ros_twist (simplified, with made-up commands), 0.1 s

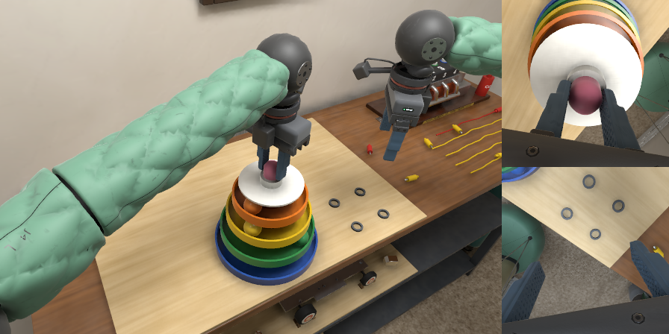R 514 -464 244, 1 0 -100, 50 -86 0, 90. L 640 -249 231, 1 0 -100, -100 0 -1, 31. Camera 346 165 686, 48 -57 -67, -75 -66 3

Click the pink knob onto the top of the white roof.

right_twist: {linear: {x: 0.004, y: -0.001, z: -0.002}, angular: {x: 0.00, y: 0.00, z: 0.00}}
right_gripper: {position: 0.090}
left_twist: {linear: {x: 0.004, y: -0.001, z: -0.003}, angular: {x: 0.00, y: 0.00, z: 0.00}}
left_gripper: {position: 0.020}
